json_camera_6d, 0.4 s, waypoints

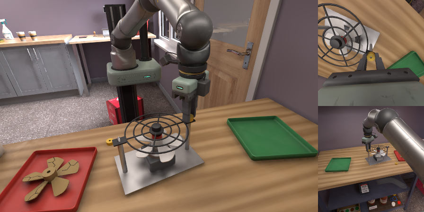R 86 26 487, 4 86 50, 61 -41 67, 23. Base. Camera 1258, -3 -86 -50
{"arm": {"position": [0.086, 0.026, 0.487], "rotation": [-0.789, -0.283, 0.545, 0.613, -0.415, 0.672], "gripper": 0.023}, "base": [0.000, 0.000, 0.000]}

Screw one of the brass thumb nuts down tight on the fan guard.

{"arm": {"position": [0.086, 0.026, 0.488], "rotation": [-0.810, -0.269, 0.522, 0.586, -0.424, 0.691], "gripper": 0.033}, "base": [0.000, 0.000, 0.000]}
